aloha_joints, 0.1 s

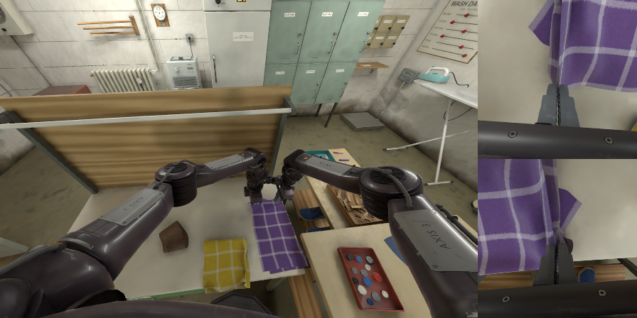R joints 79 12 -119 48 -54 18 28, 587 -116 847, -3 14 -99, 96 27 1, 2. L joints 68 -1 -90 43 -73 -16 57, 545 4 858, 1 0 -100, -96 -28 -1, 2. Torso joints 837. Base. Head 9 45. Camera 139 12 1551, 70 11 -71, 15 -99 0
[1.184, -0.011, -1.569, 0.754, -1.279, -0.277, 1.003, 0.02, 1.377, 0.202, -2.079, 0.845, -0.942, 0.316, 0.491, 0.02, 0.837, 0.000, 0.000, 0.000, 0.149, 0.779]

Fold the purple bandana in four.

[1.189, 0.033, -1.552, 0.869, -1.305, -0.316, 1.071, 0.03, 1.421, 0.278, -2.049, 1.010, -0.959, 0.218, 0.544, 0.03, 0.837, 0.000, 0.000, 0.000, 0.149, 0.779]
